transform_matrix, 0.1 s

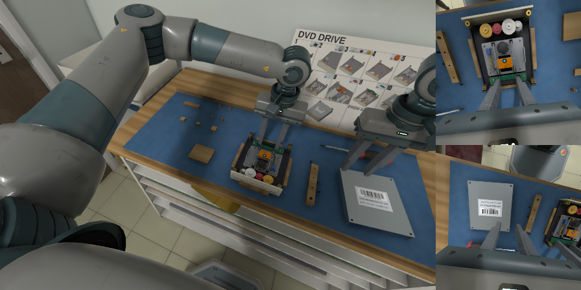R 514 -196 96, 0 0 -100, -7 100 0, 42. L 563 33 40, 0 0 -100, 2 100 0, 43. Camera 123 29 512, 59 25 -77, 39 -92 0
right matrix: -0.998 -0.067 -0.001 0.514 -0.067 0.998 -0.002 -0.196 0.001 -0.002 -1.000 0.096; gripper: 0.042
left matrix: -1.000 0.021 0.000 0.563 0.021 1.000 0.000 0.033 0.000 0.000 -1.000 0.040; gripper: 0.043

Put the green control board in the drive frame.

right matrix: -0.998 -0.068 -0.002 0.516 -0.068 0.998 -0.002 -0.196 0.002 -0.002 -1.000 0.095
left matrix: -1.000 0.020 -0.001 0.563 0.020 1.000 -0.002 0.033 0.001 -0.002 -1.000 0.026; gripper: 0.033
